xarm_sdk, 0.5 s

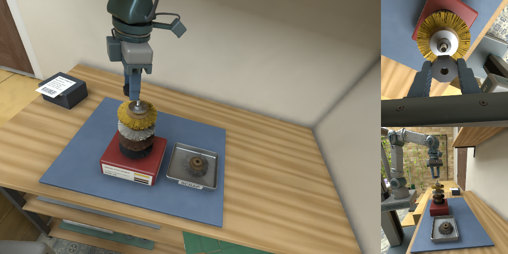R 430 -248 318, -1 0 -100, -91 -42 1, 34. Camera 51 -317 605, 70 -16 -70, -1 -98 22
arm.set_servo_cartesian([430.1, -247.6, 318.2, 179.6, 0.5, -65.4])
arm.set_gripper_position(265)

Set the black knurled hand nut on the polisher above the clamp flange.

arm.set_servo_cartesian([437.5, -262.4, 308.2, 179.6, 0.5, -65.5])
arm.set_gripper_position(11)
